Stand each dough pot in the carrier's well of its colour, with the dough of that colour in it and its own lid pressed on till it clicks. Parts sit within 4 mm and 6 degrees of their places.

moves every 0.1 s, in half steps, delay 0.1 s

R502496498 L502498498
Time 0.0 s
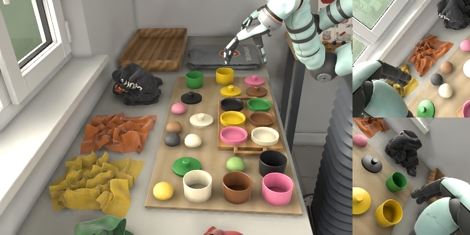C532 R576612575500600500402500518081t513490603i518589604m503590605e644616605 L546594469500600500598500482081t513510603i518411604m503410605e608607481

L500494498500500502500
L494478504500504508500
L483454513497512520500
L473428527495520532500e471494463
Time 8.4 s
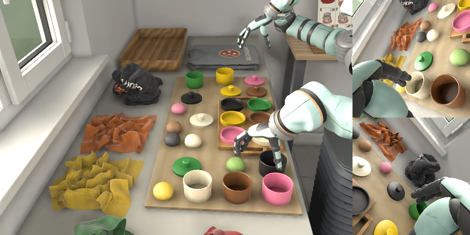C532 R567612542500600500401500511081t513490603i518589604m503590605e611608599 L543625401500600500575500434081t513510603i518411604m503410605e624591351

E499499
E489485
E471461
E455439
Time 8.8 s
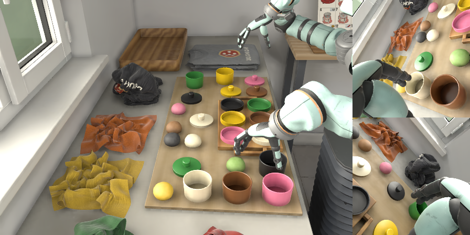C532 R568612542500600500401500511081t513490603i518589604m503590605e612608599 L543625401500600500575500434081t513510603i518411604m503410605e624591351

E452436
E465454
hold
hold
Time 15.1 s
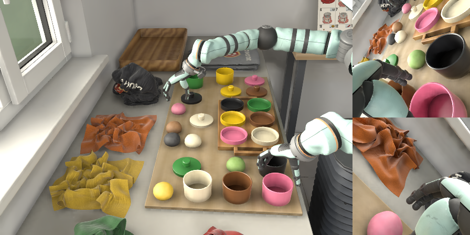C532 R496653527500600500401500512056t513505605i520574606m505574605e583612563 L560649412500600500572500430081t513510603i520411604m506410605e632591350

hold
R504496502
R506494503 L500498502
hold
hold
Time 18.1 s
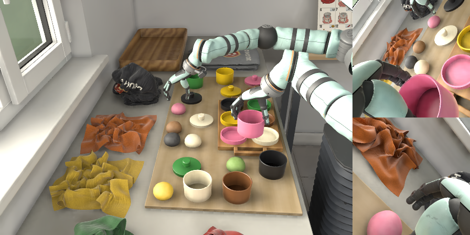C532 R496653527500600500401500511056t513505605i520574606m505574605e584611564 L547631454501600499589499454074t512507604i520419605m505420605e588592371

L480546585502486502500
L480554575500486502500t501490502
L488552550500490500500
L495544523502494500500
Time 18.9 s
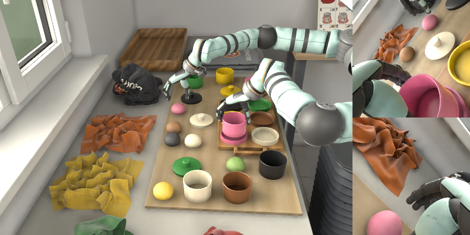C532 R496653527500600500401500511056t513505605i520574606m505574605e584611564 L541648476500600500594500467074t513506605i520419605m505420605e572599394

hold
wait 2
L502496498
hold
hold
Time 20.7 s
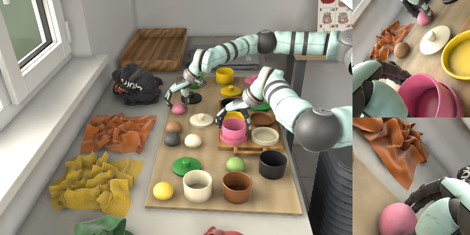C532 R496662527500600500401500511044t513511605i520568606m505568605e584616564 L541654476500600500594500467081t513510603i520414605m505415605e571603394

Ri500496499 L497454492t500498501i500499500m500499500
Ri500495499m500494499 L482448468500504500500t500501500i500498499m500498500
R504494498 L467450441500508500500t500501500
R507476493t501506499 L459460422500508500500
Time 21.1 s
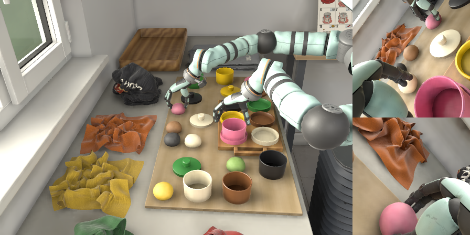C532 R496662528500600500401500511042t513512605i520567605m505567605e584616564 L538645471500600500594500465081t513510603i520412605m505412605e573599390

R515454486e500474498 L454472413500508502500i500498499
R533442468 L453480411500510502500
R548440448 L454488413500510500500
R559444437t500507499 L452494413500508500500
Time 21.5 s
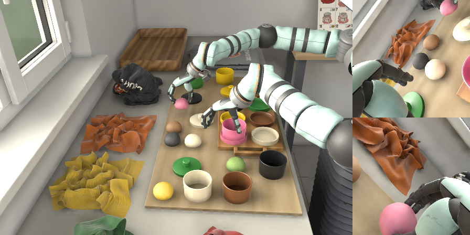C532 R501653522500600500401500512041t513513604i520566605m505566605e584611565 L527640452500600500591500458081t513510603i520414605m505411605e582599377

R564452430 L451498411498508500500
R566458428 L451504411498508500500
R568462426 L452508415500508502500
R570468425 L456518418500508502500
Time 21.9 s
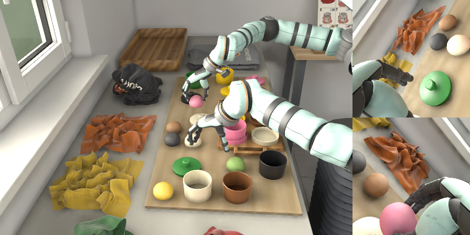C532 R514644506500600500401500512040t513513604i520566605m505565605e584603564 L516641432500600500588500453081t513510603i520414605m505411605e588602369

R570472425 L461528426498508500500
R570474425 L474532451498506500500e496516500
R570480423 L487532475498504502500
R570492425 L497516492
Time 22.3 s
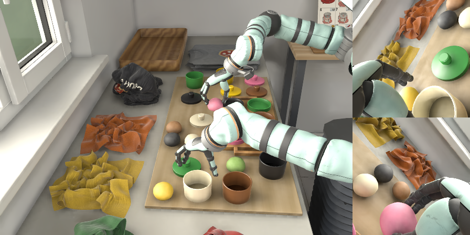C532 R529638489500600500401500512040t513513604i520566605m505565605e584596557 L508647418500600500585500448081t513510603i520414605m505411605e590606366

R565502432
R545516455
R526524477 L502496504
R511518493
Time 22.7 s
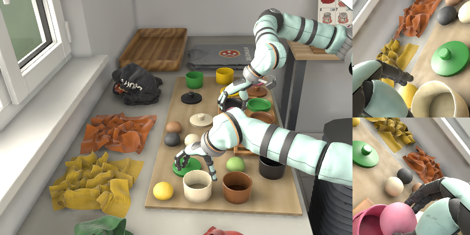C532 R541641477500600500401500512040t513513604i520566605m505565605e582592548 L508649417500600500585500448081t513510603i520414605m505411605e590607366

R504504500
hold
hold
hold
hold
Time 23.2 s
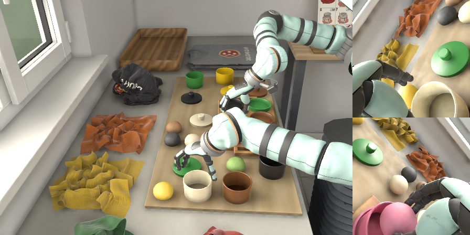C532 R541643476500600500401500511039t513514604i520566605m505565605e582593547 L508649418500600500585500448081t513510603i520414605m505411605e590607366

hold
Rt501507500i499496500m500496500 L502496504
hold
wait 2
R500510502 L504514504
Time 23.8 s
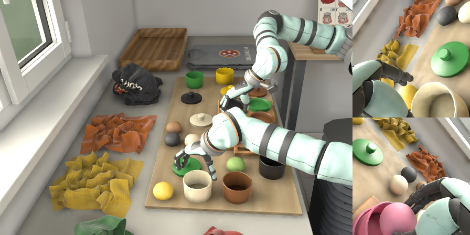C532 R541643476500600500401500512039t513514605i520565605m505565605e582593547 L508649418500600500585500448081t513510603i520414605m505411605e590607366

R500524502 L504530504t500498501i500501500m500503500
R500530502 L502534502t500492501i500506500m500508500
R502528502t500505499i500497500 L502530502t500488501i500508500m500512500
R502518502t500502500i500499500m500499500 L502518502t500497501i500498499m500501500
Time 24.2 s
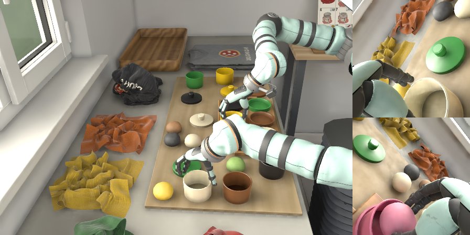C532 R541647476500600500401500512039t513514605i520565605m505565605e581596547 L508655418500600500585500448081t513509604i520417606m505413605e590609366

R504506502t500499500i500501500m500501500 L504508502t500493502i500498500m500499500
R502500502t500499500i500502500m500502500 L502506502t501490504i500500501m500499501
Rt500498500i500503500m500502500 Lt501492502i500504501
Rt500497500m500504500 Lt501493501i500508501m500504500
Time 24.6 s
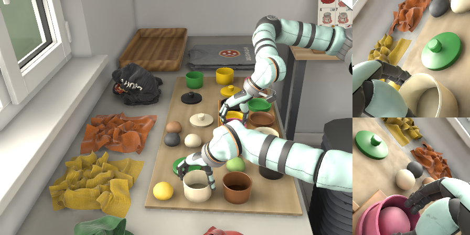C532 R541650476500600500401500512040t513513605i520566605m506565606e581598547 L508658418500600500585500448076t512504605i520416606m505416605e589610366

R502496502t500504500i500497500m500496500
R502490502t500510500i500491500m500490500
R502484502t500512500i500488500m500488500 Lt501492501i499505501
R502486502m500494500
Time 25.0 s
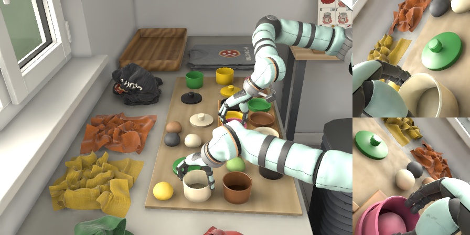C532 R541650476500600500401500512037t513515605i520564605m506563606e581597547 L508658418500600500585500448073t513504605i520418606m505418605e589610366

Rt500505499i500498500m500497499
Rt500501500i500498500m500497500
Ri500499500m500499500
Rt500503499i500497499m500497499
R504498502t500502500i500497500m500498500
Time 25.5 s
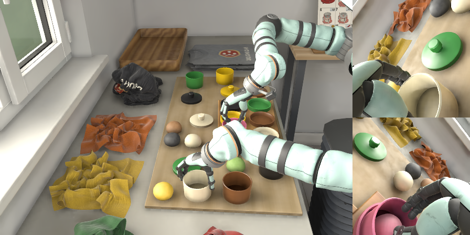C532 R541648476500600500401500512020t513523605i520556605m506555605e581597547 L508658418500600500585500448073t513503605i520418606m505418605e589610366

R509512505t500503499i500498499m500498499
R513524507t500505499i500497500m500497500 Lt500494501i499506501
R511520505t499500500i500501500m499500500
R504510502t500503500i500499500m500499500
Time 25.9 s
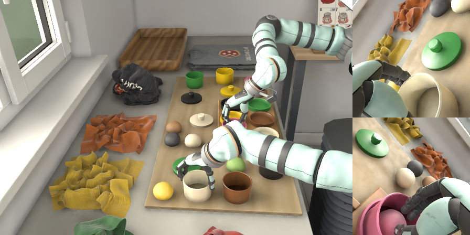C532 R542652477500600500401500511014t513526604i520553605m505553605e581598547 L508658418500600500585500448073t513503605i520418606m505418605e589610366

R500504500t500498501i500500501m500501501
R496502498t500501500i500499500m500499500
R494500497t500498500i500500501m500502501
R492500497t500498500m500503501
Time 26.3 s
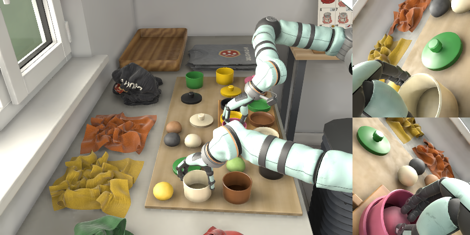C532 R542653477500600500401500512013t513527604i520553605m505551604e581599547 L508658418500600500585500448073t513504605i520418606m505418605e589610366

Ri500501500
R500494502t500497501i500503500m500505501
R502480502t500494501i500505500m500508501
R502468502t500495500m500508500
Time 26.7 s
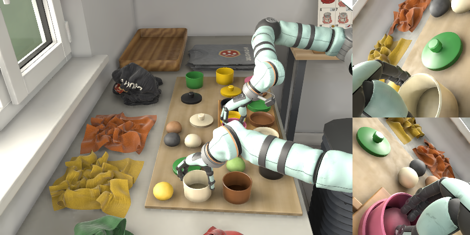C532 R541653476500600500401500512016t512525604i520553606m505553605e581600546 L508658418500600500585500448073t513504605i520418606m505418605e589610366

R502476502t500497500m500504500
Rm500500499
Rm500498500
Rt500501500
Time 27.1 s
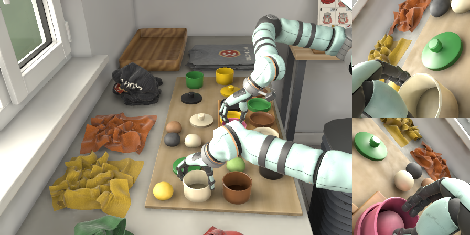C532 R540649476500600500401500512026t512520605i520558606m505559605e581597547 L508658418500600500585500448073t513504605i520418606m505418605e589610366

R502494502i500500499
R502482500500498500500
R498468500500492500500t500498500i500502500m500502500 Lt499494501i500506501
R488468501500482500500t500492500i500508500m500507500
R476476501500472500500t500487500i500513500m500513500 L502494502
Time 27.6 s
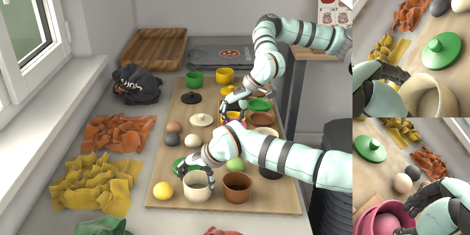C532 R540646476500600500400500509025t512520605i520558605m505558605e581596547 L508658418500600500585500448073t513504605i520418606m505418605e589610366

R468486500500468500500t501486500i500514500m500513500 L504474504500504500500
R464492500498468502500 L507448507500508500500
R464494500498468502500 L518426516500512500500
R464498500500466500500m500502500 L531414529500516500500
